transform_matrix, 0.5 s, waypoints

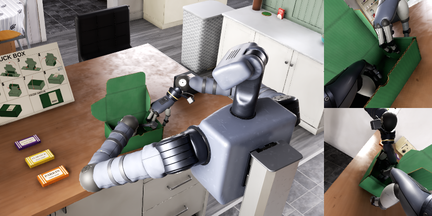R 563 -45 997, 1 9 -100, 7 99 9, 44, tips 16 19 125, 24 77 126, 6 79 125, -10 40 66, -22 39 60. L 578 90 960, 13 -6 -99, -89 43 -14, 16, tips 15 -31 125, 24 -62 125, 6 -62 125, -10 -40 66, -21 -39 59. Base. Camera -670 803 2129, 67 -47 -57, -54 -84 6
right matrix: -0.998 0.068 0.014 0.563 0.069 0.994 0.086 -0.045 -0.008 0.086 -0.996 0.997; gripper: 0.044; thumb: 0.016 0.019 0.125; index: 0.024 0.077 0.126; middle: 0.006 0.079 0.125; ring: -0.010 0.040 0.066; little: -0.022 0.039 0.060
left matrix: -0.432 -0.892 0.129 0.578 -0.902 0.428 -0.062 0.090 0.000 -0.143 -0.990 0.960; gripper: 0.016; thumb: 0.015 -0.031 0.125; index: 0.024 -0.062 0.125; middle: 0.006 -0.062 0.125; ring: -0.010 -0.040 0.066; little: -0.021 -0.039 0.059
base: 0.000 0.000 0.000

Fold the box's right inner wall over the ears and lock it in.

right matrix: -0.998 0.059 0.012 0.566 0.061 0.975 0.214 -0.026 0.001 0.214 -0.977 1.002; gripper: 0.037; thumb: 0.015 0.027 0.125; middle: 0.006 0.080 0.125; ring: -0.010 0.040 0.067; little: -0.021 0.039 0.060
left matrix: -0.430 -0.894 0.123 0.577 -0.903 0.426 -0.060 0.089 0.002 -0.137 -0.991 0.947; gripper: 0.022; thumb: 0.020 -0.026 0.126; middle: 0.006 -0.062 0.126; ring: -0.010 -0.041 0.065
base: 0.000 0.000 -0.001
